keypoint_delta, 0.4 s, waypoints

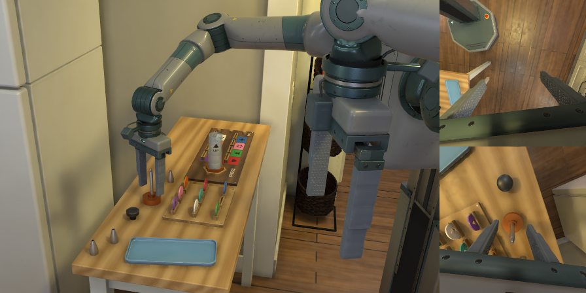R -177 696 1204, 0 100 0, -73 0 68, 66. L 153 334 518, 0 100 0, 11 0 -99, 128. Base. Camera 1548, 1 42 91, 100 -3 0

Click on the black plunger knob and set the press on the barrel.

R488434473509499509492500487 L500500500501499500501499500 B500500500
